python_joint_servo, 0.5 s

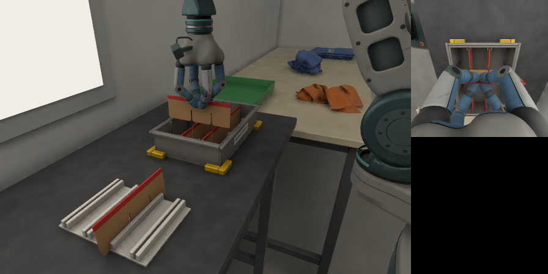R joints 25 -20 19 84 -1 77 34, 615 -99 135, 0 0 -100, 79 -62 -1, 5, tips 0 -12 152, 11 0 152, 0 11 152, -11 0 151. Torso joints 539. Camera 260 426 357, 49 -75 -44, -84 -54 -1
arm.servo_j([0.431, -0.354, 0.333, 1.467, -0.013, 1.346, 0.602])
arm.gripper.move(0.005)
arm.move_thumb(0.000, -0.012, 0.152)
arm.move_index(0.011, 0.000, 0.152)
arm.move_middle(0.000, 0.011, 0.152)
arm.move_ring(-0.011, 0.000, 0.151)
torso.move(0.539)

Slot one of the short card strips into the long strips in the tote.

arm.servo_j([0.439, -0.361, 0.340, 1.483, -0.001, 1.317, 0.568])
arm.gripper.move(0.000)
arm.move_thumb(0.000, -0.003, 0.147)
arm.move_index(-0.011, 0.002, 0.137)
arm.move_middle(0.001, -0.011, 0.137)
arm.move_ring(0.009, 0.002, 0.137)
